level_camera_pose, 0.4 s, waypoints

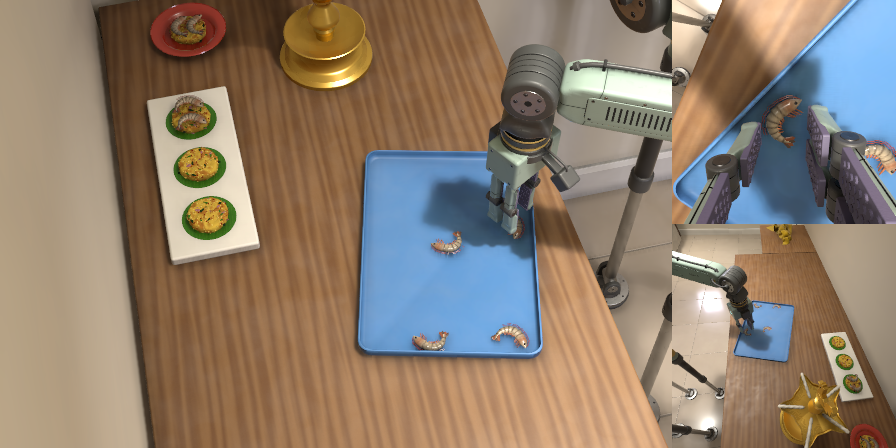R 196 1233 927, 0 100 0, -75 0 -67, 33. Base. Camera 2106, -3 81 59, 100 4 0
R549808482500600500425500433033 B500500500

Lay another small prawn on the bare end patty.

R549816482500600500426500433033
